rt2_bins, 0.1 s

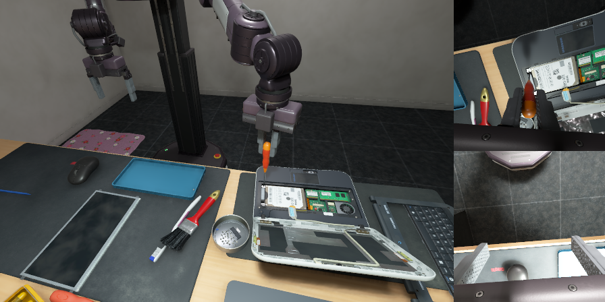R 442 32 925, 0 0 -100, 0 100 0, 110. L 602 536 898, 0 0 -100, 29 96 0, 17. Camera 1023 550 1227, -75 -20 -63, -23 97 -4

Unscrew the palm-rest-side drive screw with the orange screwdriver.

0 128 128 128 128 128 128 0 128 128 128 128 128 168 254
